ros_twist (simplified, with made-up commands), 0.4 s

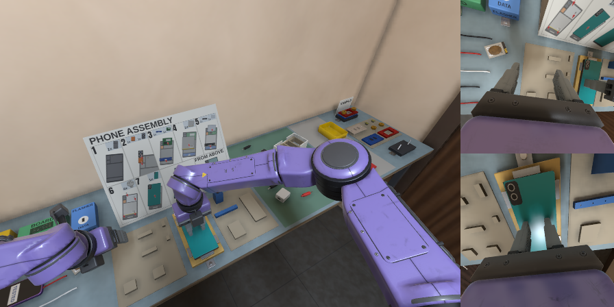R 498 5 835, 0 0 -100, 26 -96 0, 30. L 456 224 909, 49 -3 -87, 22 -96 15, 70. Base. Camera 132 -19 1450, 73 -17 -66, -22 -97 0

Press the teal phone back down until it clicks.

right_twist: {linear: {x: 0.000, y: -0.002, z: -0.025}, angular: {x: 0.00, y: 0.00, z: 0.00}}
right_gripper: {position: 0.030}
left_twist: {linear: {x: 0.000, y: 0.000, z: 0.000}, angular: {x: 0.00, y: 0.00, z: 0.00}}
left_gripper: {position: 0.070}
cmd_vel: {linear: {x: 0.000, y: 0.000}, angular: {z: 0.000}}
